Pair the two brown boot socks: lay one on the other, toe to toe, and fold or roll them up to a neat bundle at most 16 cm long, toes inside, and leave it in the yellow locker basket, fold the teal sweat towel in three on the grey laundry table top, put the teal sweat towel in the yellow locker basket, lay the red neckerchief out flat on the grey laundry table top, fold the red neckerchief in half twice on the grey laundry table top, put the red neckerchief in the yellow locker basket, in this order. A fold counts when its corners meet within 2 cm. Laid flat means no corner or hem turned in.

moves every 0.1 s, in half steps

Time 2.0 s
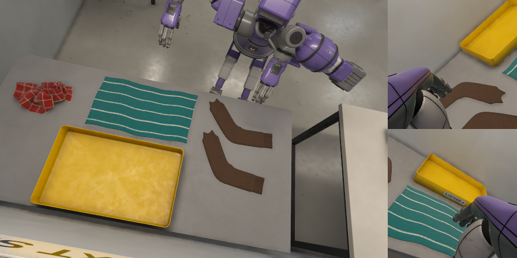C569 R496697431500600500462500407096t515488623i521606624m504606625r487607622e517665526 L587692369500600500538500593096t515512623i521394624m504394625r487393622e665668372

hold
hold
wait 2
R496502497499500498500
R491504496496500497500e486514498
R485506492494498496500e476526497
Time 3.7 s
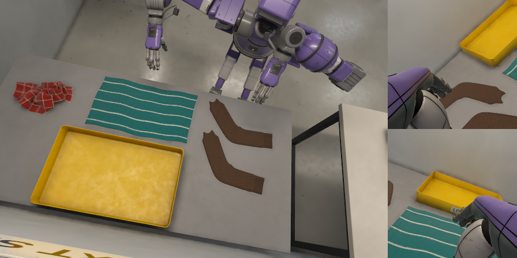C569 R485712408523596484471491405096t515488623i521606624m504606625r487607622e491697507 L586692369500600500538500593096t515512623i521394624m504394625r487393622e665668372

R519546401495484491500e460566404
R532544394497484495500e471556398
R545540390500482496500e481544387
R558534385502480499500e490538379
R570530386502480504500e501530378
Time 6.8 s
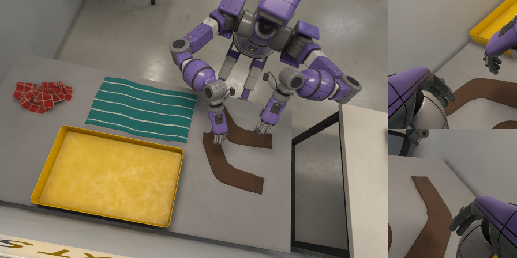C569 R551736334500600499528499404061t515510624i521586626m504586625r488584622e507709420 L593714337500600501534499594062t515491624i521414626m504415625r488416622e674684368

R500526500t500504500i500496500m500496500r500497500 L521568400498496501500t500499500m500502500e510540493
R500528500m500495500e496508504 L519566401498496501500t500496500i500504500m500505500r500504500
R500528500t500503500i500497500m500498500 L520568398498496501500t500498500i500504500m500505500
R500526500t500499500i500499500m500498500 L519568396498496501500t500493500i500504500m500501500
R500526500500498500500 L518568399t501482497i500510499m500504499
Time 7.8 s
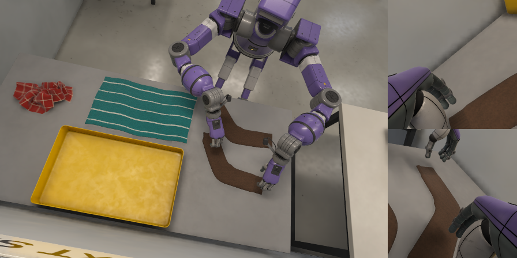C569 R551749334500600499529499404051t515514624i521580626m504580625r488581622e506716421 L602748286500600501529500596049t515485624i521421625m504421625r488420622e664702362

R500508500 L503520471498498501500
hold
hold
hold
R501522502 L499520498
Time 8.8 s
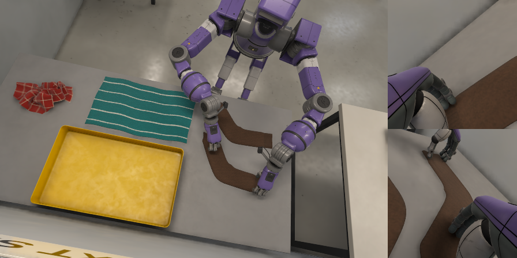C569 R551765334500600499528499404051t515514624i521580626m504580625r488581622e507724423 L603765283500600501529499596050t515485624i521421625m504421625r488420622e661711362

R500512500 L498512501
hold
R500504500
hold
Rt500499500
L500504500
R500506500 L500506500
R500508500 L500508500
Lm500499501
R500508500502500499500t501499500 L500508500i500499501
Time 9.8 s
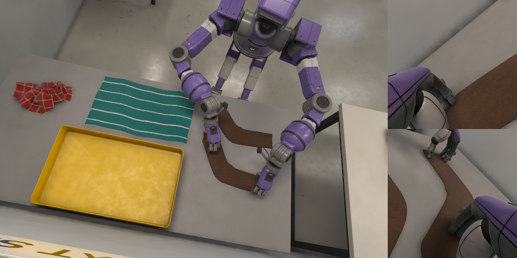C569 R551766334500600498528498404051t514514624i521580626m504580625r488581622e507725423 L603766284500600500529500596050t515486624i521421625m504421625r488420622e661712362

hold
hold
Rt501500500i500499499m500499500 Lt501499500i501501500m500500501
R500510500t501505500i500495500m500495500r500495500 L502510499t500495500i500506499m500505500r500505500
L502512499m500505500
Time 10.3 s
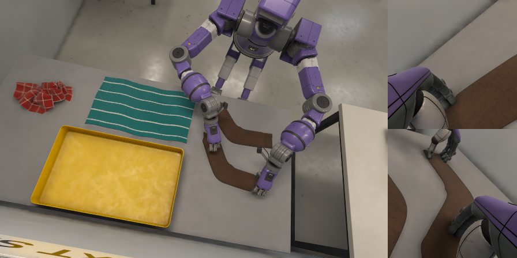C569 R551766334501600499528499404050t514513624i521579625m504579625r488580622e508725423 L603766284500600499529501596048t515485624i521422626m504422626r488421622e661712362

Ri500495500m500495500r500495500 Lt500495500i500506500m500505500r500505500
Rt501505500i500495500m500495500r500495500 Lt500496500i500504500m500505500r500505500
Ri500495500m500495500r500495500 Lt500496500i500504500m500505500r500505500
Ri500495500m500495500r500495500 Lt500496500i500505500m500505500r500505500
Rt500504500i500495500m500495500r500495500 Lt500496500i500505500m500504500r500505500
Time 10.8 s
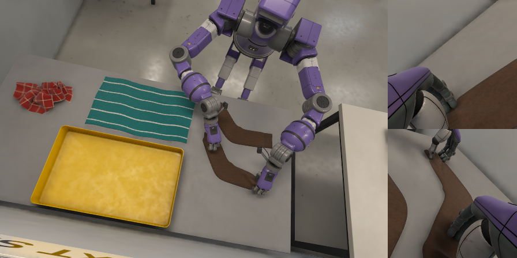C569 R552766334501600499528499404039t515517624i521571625m504571625r488571622e508725423 L603766284500600500529500596035t515480624i521429625m504430625r488430622e661712362

R497512499t500505500i500495500m500495500r500495500 Lt500495500i500505500m500504500r500505500
Ri500495500m500495500r500495500 Lt500495500i500505500m500504500r500505500
Rt500505500i500495500m500495500r500495500 L500512500t500495500i500505500m500504500r500505500
R498510501t500505500i500495500m500495500r500495500 Lt500495500i500505500m500504500r500505500
Rt500505500i500495500m500495500r500495500 Lt500494500i500505500m500504500r500505500
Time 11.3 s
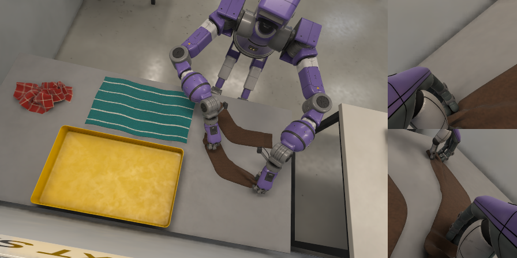C569 R552766334501600499528499404028t514521624i521564626m504564625r488563622e508725423 L603766284500600500529500596024t515476625i521437625m504437625r488438622e661712362

Rt501505500i500495500m500495500r500495500 Lt500494500i500505500m500504500r500505500
R499512498t501506500i500494500m500495500r500495500 Lt500494500i500505500m500504501r500505500
Rt501506500i500494500m500495500r500494500 Lt500494499i500505500m500504500r500505500
Rt500506500i500494500m500495500r500494500 Lt500493499i500505500m500505500r500505500
Rt500506500i500494500m500495500r500494500 Lt500494500i500505500m500505500r500505500
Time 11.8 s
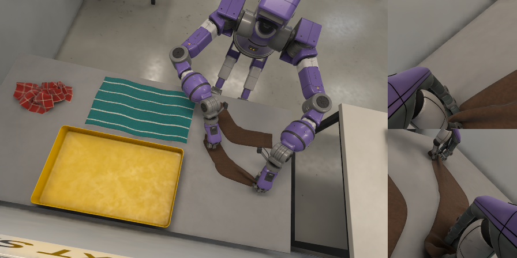C569 R552766334501600499528499404014t515527624i521556626m504557625r488555622e508725423 L603766284500600500529500596009t515468624i521445625m504443625r488445622e661712362

R498510501t500506500i500494499m500495500r500494500 Li500505500m500504500r500506500
Rt500506500i500493499m500495500r500494499 Lt500495500i500505500m500504500r500506500
Rt500506500i500494499m500495500r500495499 Lt500493500i500505499m500505500
R497512499t500507500m500495500 Lt500496499i500505498
Rt500506499m500495499 Lt500498499i500504499m500505500
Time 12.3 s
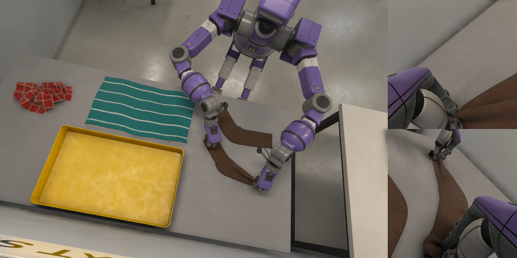C569 R552765334501600499528499404002t515532625i521548625m504550626r487548622e508725423 L602765284500600500529500596001t515465626i521449626m504449626r488453622e661712362

Rt501513496i499494498m500496498 Lt500489497i499506498m500502499
Rt502523492i499489495m500493496 Lt501479493i499510496m500504497
Rt503529488i498485493m501492495 Lt503471489i498515494m500506496
R497510499t503528489m501492496 L502512499t503471488
R499494503i496486493 L505496502
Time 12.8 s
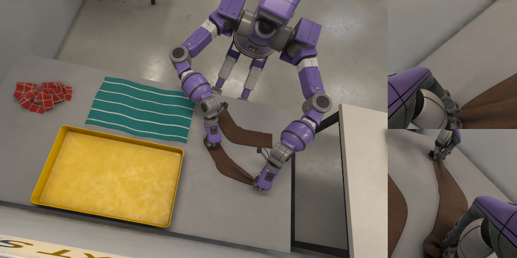C569 R552766334501600499528499404000t515535625i522547625m504548625r487547621e508725423 L602766284500600500529500596000t515464625i523450626m503450625r488453622e661712362

R502474508 L508476507499500498500t502472488i496515493
R501444524500498500500 L510444524497498499500
R498422541500496500500 L511420548498494501500m502507497
R490420559500492500500 L509420572500490500500i494514494
R483434573501486502500 L507434589502486499500e552462514
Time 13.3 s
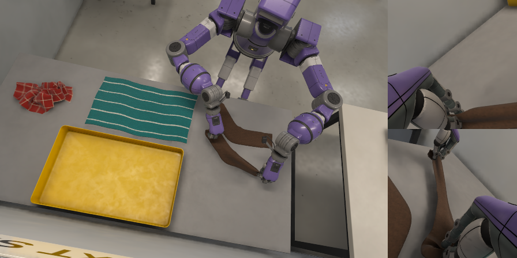C569 R551751343501600499531499405000t515536625i523547625m504548625r487547621e502719427 L605752293500600499525501597000t515462624i524450626m504450625r488453622e671706364

R477446583501484502500e453472557 L504446601502484499500i495515493e548466516
R477458588502484499500 L505456607502484499500i500517493e541476515
R490476590502486499500t503526489 L515476609502486499500e542488517
R506502591502488499500 L526502605502490499500e549494522
R525532584502492499500 L538532593502494499500t504473489
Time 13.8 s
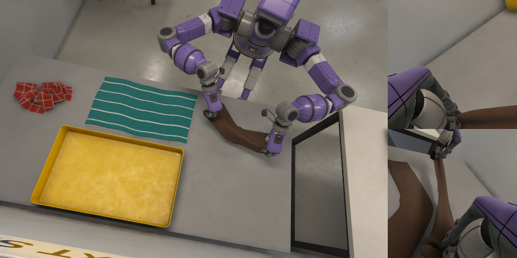C569 R548743366500600498543498410000t515536625i523548625m504548625r487547621e491715443 L608743321500600498512502599000t514462624i520450626m505449626r488453622e684700369

R538562575 L546562578
R539572559 L541574558
R530562541 L532564540
R519550529 L522550529
R512534519 L514536520
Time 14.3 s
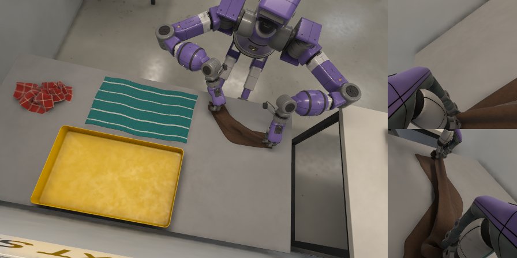C569 R557758380501600499544499410000t515536625i523548625m504548625r487547621e490723451 L617758335501600499511501599000t514462625i520450626m505449626r488453622e695707375

R510526515 L511528512
R509524513 L510526511
R506518508 L506518508
hold
hold
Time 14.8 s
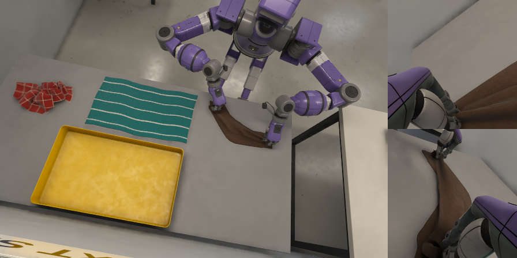C569 R559763382501600499544499410000t515536625i523547625m504548625r487547621e490725453 L619764338501600499511501599000t514462625i520450626m505449626r488453622e696709376

hold
hold
R500496500t502521492i497491496m501497498r499504501 L500496500t503479492i499511496m500504497r499496501
R498494501t501501498i498508501m500514501r499518503 L500494500t502499498i501493501m499489500r498483502
R498492501t500479500i500528502m500533502r498534502 L500492500t501520500i501474501m499473500r499471502
R500492500t500472501i500531501m500535501r499530499 L502492499t501526500i501470500m500471500r500475499
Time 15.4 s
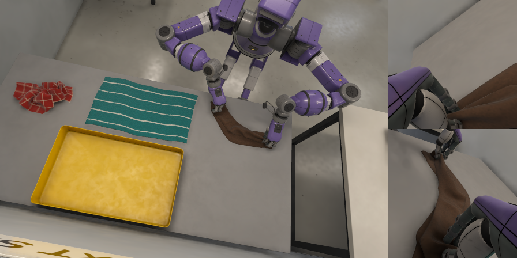C569 R558762383501600499544499410025t515528624i523565627m504571628r486572624e490725453 L619762338501600499511501599023t515471624i521435628m504431626r486431624e696708376

R502492499t500474500i499523499m500522498r502518498 L500492500t500525500i500475497m500480499r502485498
R500490500t500488499i498514498r502508498 L500488500t500512500i500488498r501492498
R500484500t500496500i498506499m500501499 L498474501r501494499
R500478500 L503456496500502500500
R502470499i500501500 L515440481500516500500
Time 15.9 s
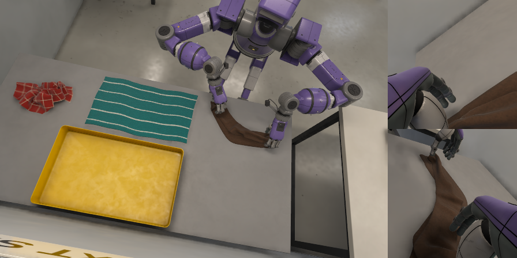C569 R558758383501600499544499410060t515509625i521584625m504585626r487585622e490723452 L620755337501600499513500599056t515489625i521417625m504418625r488418622e697706376

R502466499 L528434463500534500500r500499500
R504472498 L540446451501548502500
R504484500 L544466446501554502500
R504490498 L548476440500558500500
R504490498 L546480441500558500500
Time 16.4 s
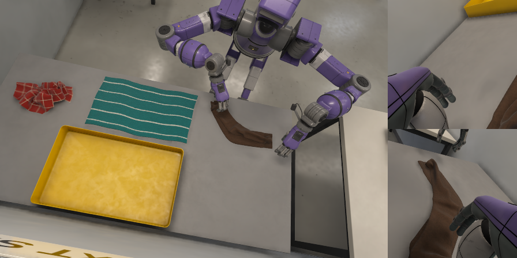C569 R559752382501600499544499410060t515509625i521584625m504585626r487585622e490721450 L630744324500600500556500583056t515489625i521417625m504418625r488417622e706703384

R504490498498500501500 L546482441500558500500
R504490498 L546482441500558500500e489492488
R504492498e497490495 L546482441500558500500
R504492498499498498500 L544480444498556501500
R504492498 L532484457498544501500
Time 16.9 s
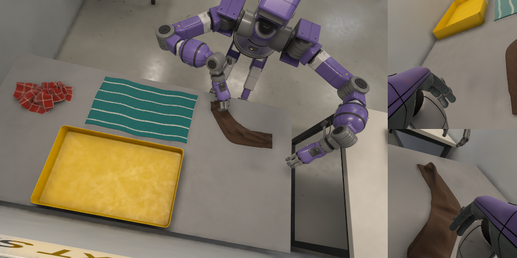C569 R560749382501600498545498411060t515509625i521584625m504585626r487585622e490719448 L642739308499600500590500544056t515489625i521417625m504418625r488417622e702702380

R502496499 L525492469500532500500
R500496500 L512496485499516498500
hold
hold
hold
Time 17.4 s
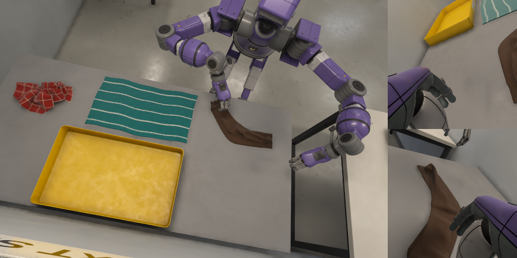C569 R560749382501600498545498411060t515509625i521584625m504585626r487585622e490719448 L644738306500600500594500535056t515489625i521417625m504418625r488417622e698702377

R508512485
R518526469
R527542448
R532554435
R530558444
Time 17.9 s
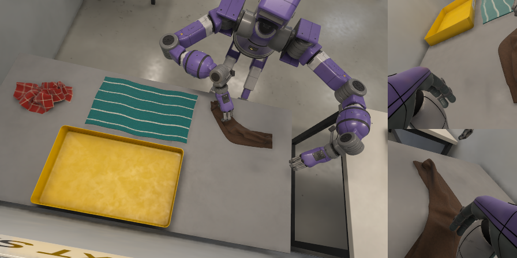C569 R566757372501600498545498411060t515509625i521584625m504585626r487585622e495724439 L644738306500600500594500535056t515489625i521417625m504418625r488417622e698702377

R519552466
R510540484500500500500
R502526495 L500500500
R499512498
hold
hold
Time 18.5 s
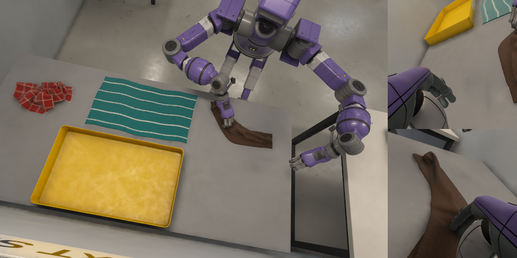C569 R568765367501600499545498411061t515508625i521584625m504584625r487585622e499729436 L645738306500600500594500535056t515489625i521417625m504418625r488417622e698702377

Rt500502500i500497500m500497500r500497500
Rt500504500i500495500m500495500r500495500
R498508501500502500500i500495500m500495500r500495500
Ri500495500m500495500r500495500
Rt500504500i500495500m500495500r500495500
Ri500495500m500495500r500495500
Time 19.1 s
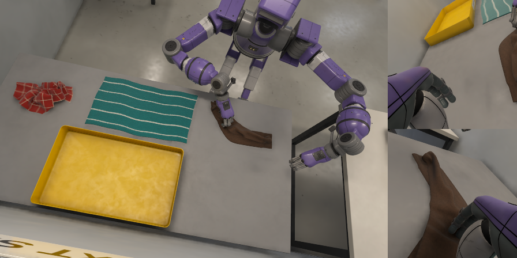C569 R568765367501600499544498410054t515509625i521578625m504578625r488577622e499729436 L645738306500600500594500535056t515489625i521417625m504418625r488417622e698702377

Rt501500500i500495500m500495500r500495500
Rt500499500i500495500m500495500r500495500
Ri500495500m500495500r500495500
Ri500495500m500495500r500495500
Ri500495500m500495500r500495500
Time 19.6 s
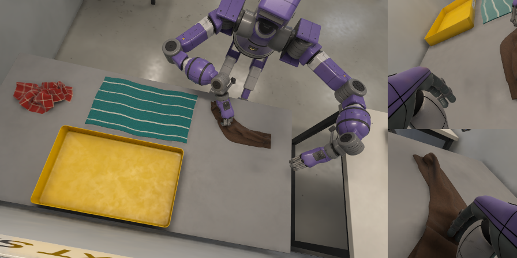C569 R568765367501600498544498410047t515509624i521571625m504570625r488569622e499729436 L645738306500600500594500535056t515489625i521417625m504418625r488417622e698702377

Ri500495500m500495500r500495500
Ri500495500m500495500r500495500
R499510503i500495500m500495500r500495500
Ri500495500m500495500r500495500
R498508501i500495500m500496500r500495500
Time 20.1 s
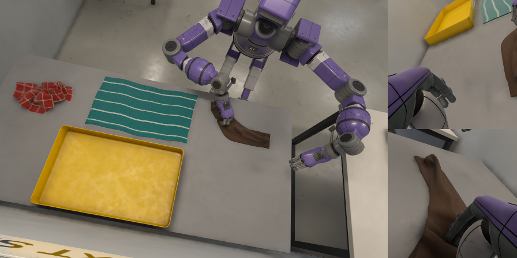C569 R568765367501600498544498410039t514509624i521563625m504563625r488562622e499729436 L645738306500600500594500535056t515489625i521417625m504418625r488417622e698702377

Ri500495500m500496500r500495500
Ri500494500m500496500r500495500
Ri500494500m500496500r500495500
Ri500494500m500496501r500495500
Ri500494500m500496501r500495500
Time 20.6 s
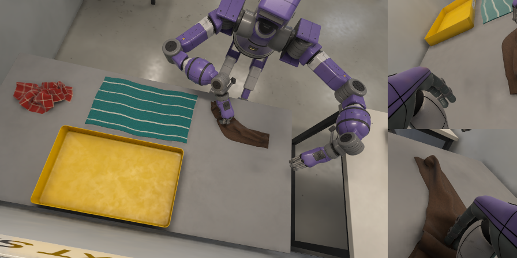C569 R568765367501600498544498410033t514508624i521555626m504556625r488554622e499729436 L645738306500600500594500535056t515489625i521417625m504418625r488417622e698702377

Ri500493499m500495500r500494500
Ri500493498m500495500r500495500
Rm500495500
Rm500495500
Rt501515499m500500499
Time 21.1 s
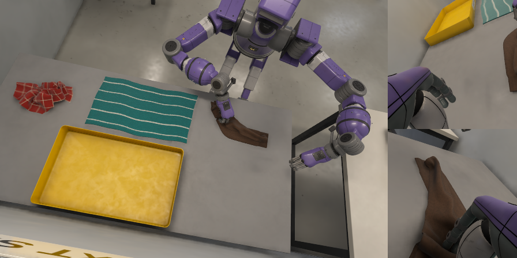C569 R568765367501600498544498410024t515509624i521547624m504548625r487547622e499729436 L645738306500600500594500535056t515489625i521417625m504418625r488417622e698702377

Rt501525497i499493497m500498498
Rt502533494i498488495m501495497
R498508501t502527494i498488495m501493498
Rt502521494m501493498
R502494499t502523494
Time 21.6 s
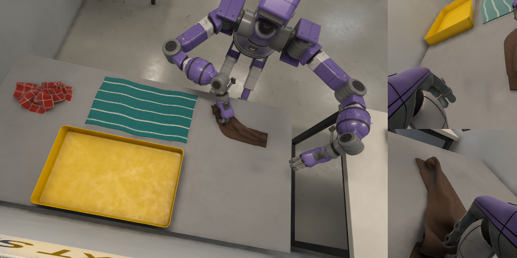C569 R568765367501600499544498410003t515526623i522543623m505546624r488547622e499729436 L645738306500600500594500535056t515489625i521417625m504418625r488417622e698702377

R504478498500498500500t502524493
R509456495500494500500m499494497
R517424489500488500500t502524493
R531404477499482498500
R549406464500472500500t502525492
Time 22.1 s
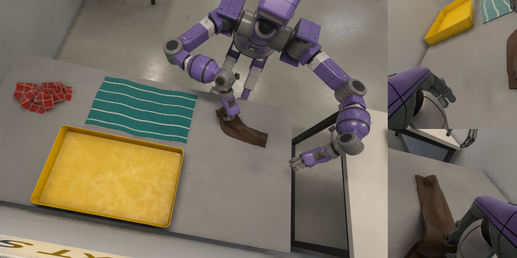C569 R572750364501600498552498414003t515526624i522543623m504546625r488547622e501722429 L644738306500600500594500535056t515489625i521417625m504418625r488417622e698702377

R565424451501462502500
R579454440501454502500
R586488434500450500500e584482426
R586526436500450500500
R575558444500458500500
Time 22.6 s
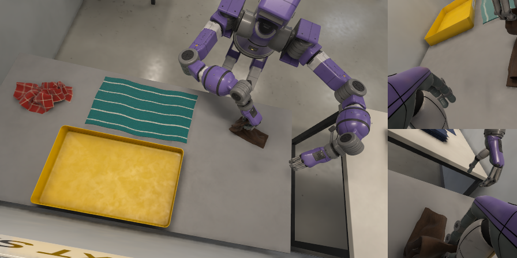C569 R592742349500600500582500442003t516527624i522543623m504546625r488547622e521715410 L645738305500600500594500535056t515489625i521417625m504418625r488417622e698702377

R553574459500470500500
R532570475498482501500
R516554487498492501500
R508540494498496501500
R504532496500496500500
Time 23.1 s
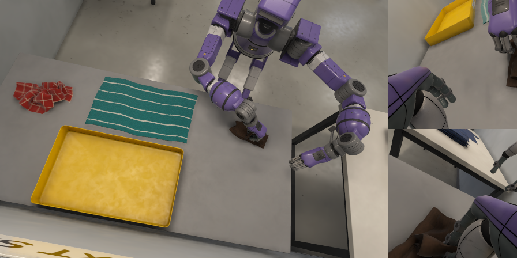C569 R601757342500600500590501457003t516527624i523544623m504546625r488547622e532723405 L644738305500600500594500535056t515489625i521417625m504418625r488417622e698702377

R504526496
R504516498
hold
hold
hold
R500498500t501523493m501494497
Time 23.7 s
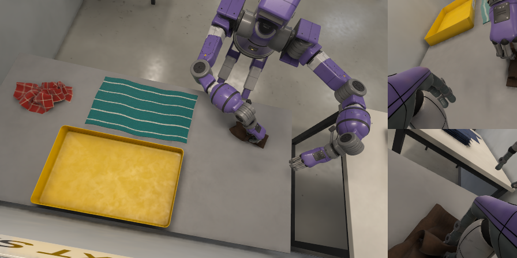C569 R602761342500600501591500458003t516527624i523544623m504546625r488547622e533725406 L644738305500600500594500535056t515489625i521417625m504418625r488417622e698702377

R500496500t500515496i498499499m500503499r499508501
R500494500t499499500i499518503m500521503r499519501
R500494500t499488501i500533503m500527501r499526500
R500494500t500484501i499530501m500527500r500524499
R500494500t500488501i499517499m500514499r501515499
